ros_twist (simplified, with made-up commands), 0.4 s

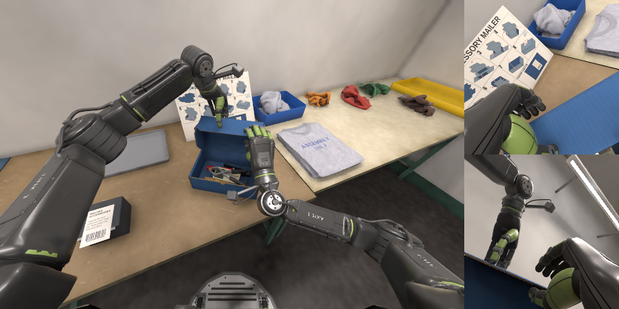R 513 -50 242, 94 22 -24, 26 -3 97, 25, tips 15 27 125, 21 67 125, 4 67 125, -12 68 122, -27 69 109. L 608 36 243, -23 -10 -97, -96 19 21, 55, tips 15 -11 124, 21 -80 125, 4 -80 125, -12 -81 121, -27 -82 110. Base. Head 0 46. Camera 104 -1 585, 69 0 -72, 0 -100 0

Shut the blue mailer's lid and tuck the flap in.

right_twist: {linear: {x: -0.088, y: -0.156, z: -0.012}, angular: {x: 0.06, y: 0.32, z: -0.16}}
right_gripper: {position: 0.026}
right_thumb: {thumb_x: 0.000, thumb_y: 0.000, thumb_z: 0.000}
right_index: {index_x: 0.000, index_y: 0.000, index_z: 0.000}
right_middle: {middle_x: 0.000, middle_y: 0.000, middle_z: 0.000}
right_ring: {ring_x: 0.000, ring_y: 0.000, ring_z: 0.000}
right_little: {little_x: 0.000, little_y: 0.000, little_z: 0.000}
left_twist: {linear: {x: -0.126, y: 0.021, z: -0.073}, angular: {x: -0.02, y: -0.11, z: 0.00}}
left_gripper: {position: 0.052}
left_thumb: {thumb_x: 0.000, thumb_y: 0.005, thumb_z: 0.000}
left_index: {index_x: 0.000, index_y: -0.006, index_z: 0.000}
left_middle: {middle_x: 0.000, middle_y: -0.003, middle_z: -0.001}
left_ring: {ring_x: 0.000, ring_y: -0.007, ring_z: 0.000}
left_little: {little_x: 0.000, little_y: -0.006, little_z: 0.000}
cmd_vel: {linear: {x: 0.000, y: 0.000}, angular: {z: 0.000}}
head: {pan: 0.00, tilt: 0.00}
